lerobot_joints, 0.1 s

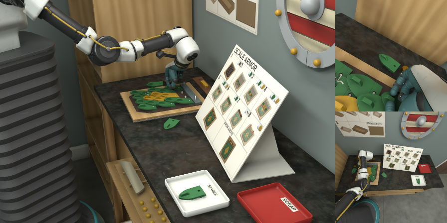R joints 33 29 59 62 -93 -70, 482 -366 28, -15 9 -98, 48 88 0, 3, tips 17 34 106, 18 60 107, 6 43 74, -10 40 66, -22 39 59. Torso joints 456. Base. Camera -688 -1567 748, 62 65 -44, 71 -71 -4
{"j1.pos": 32.6, "j2.pos": 29.0, "j3.pos": 58.8, "j4.pos": 62.4, "j5.pos": -92.8, "j6.pos": -69.8, "grip.pos": 3, "thumb_x.pos": 17.4, "thumb_y.pos": 33.8, "thumb_z.pos": 106.3, "index_x.pos": 18.2, "index_y.pos": 59.9, "index_z.pos": 107.3, "middle_x.pos": 6.3, "middle_y.pos": 43.5, "middle_z.pos": 73.9, "ring_x.pos": -10.0, "ring_y.pos": 40.2, "ring_z.pos": 65.8, "little_x.pos": -21.5, "little_y.pos": 38.7, "little_z.pos": 59.2, "t1.pos": 456.1, "forward.pos": 0.0, "left.pos": 0.0, "turn_left.pos": 0.0}

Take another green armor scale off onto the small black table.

{"j1.pos": 32.7, "j2.pos": 28.9, "j3.pos": 58.2, "j4.pos": 62.2, "j5.pos": -92.6, "j6.pos": -70.3, "grip.pos": 3, "thumb_x.pos": 17.4, "thumb_y.pos": 34.4, "thumb_z.pos": 106.3, "index_x.pos": 17.7, "index_y.pos": 60.1, "index_z.pos": 108.0, "middle_x.pos": 6.2, "middle_y.pos": 43.6, "middle_z.pos": 74.2, "ring_x.pos": -10.0, "ring_y.pos": 40.2, "ring_z.pos": 65.7, "little_x.pos": -21.3, "little_y.pos": 38.8, "little_z.pos": 59.1, "t1.pos": 456.0, "forward.pos": -0.1, "left.pos": -0.1, "turn_left.pos": 0.0}
